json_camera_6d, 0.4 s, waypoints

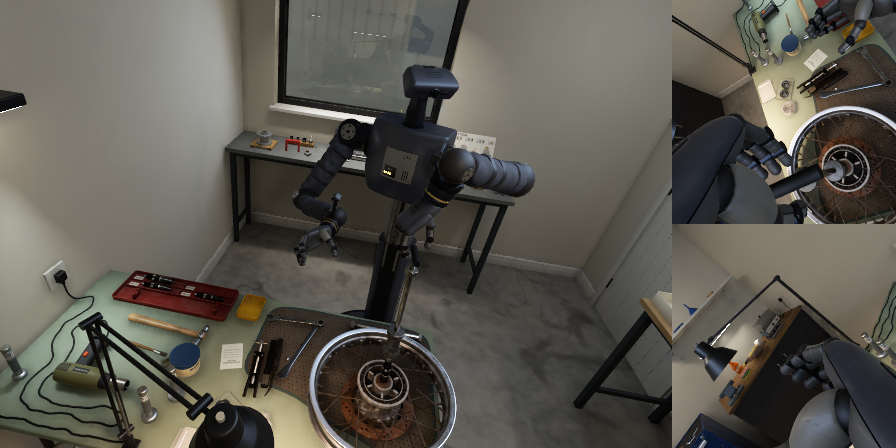R -50 91 1102, 24 62 -75, -97 6 -25, 78, tips 15 0 124, 21 93 126, 4 93 125, -12 94 122, -28 95 107. L 194 53 896, 25 81 53, 97 -22 -11, 35, tips 15 -22 125, 21 -72 125, 3 -71 126, -12 -72 121, -28 -74 109. Base. Camera 1157, 11 -83 -54
{"right": {"position": [-0.050, 0.091, 1.102], "rotation": [0.111, -0.783, -0.612, -0.965, 0.062, -0.255], "gripper": 0.078, "thumb": [0.015, 0.000, 0.124], "index": [0.021, 0.093, 0.126], "middle": [0.004, 0.093, 0.125], "ring": [-0.012, 0.094, 0.122], "little": [-0.028, 0.095, 0.107]}, "left": {"position": [0.194, 0.053, 0.896], "rotation": [-0.027, -0.546, 0.837, 0.969, -0.220, -0.113], "gripper": 0.035, "thumb": [0.015, -0.022, 0.125], "index": [0.021, -0.072, 0.125], "middle": [0.003, -0.071, 0.126], "ring": [-0.012, -0.072, 0.121], "little": [-0.028, -0.074, 0.109]}, "base": [0.000, 0.000, 0.000]}

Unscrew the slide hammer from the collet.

{"right": {"position": [-0.050, 0.091, 1.102], "rotation": [0.113, -0.784, -0.611, -0.963, 0.064, -0.261], "gripper": 0.078, "thumb": [0.015, 0.000, 0.124], "index": [0.021, 0.093, 0.125], "middle": [0.004, 0.093, 0.124], "ring": [-0.013, 0.094, 0.121], "little": [-0.028, 0.095, 0.107]}, "left": {"position": [0.192, 0.071, 0.908], "rotation": [0.122, -0.530, 0.839, 0.963, -0.142, -0.230], "gripper": 0.029, "thumb": [0.015, -0.027, 0.125], "index": [0.021, -0.068, 0.125], "middle": [0.004, -0.066, 0.126], "ring": [-0.012, -0.068, 0.121], "little": [-0.028, -0.070, 0.109]}, "base": [0.000, 0.000, -0.001]}
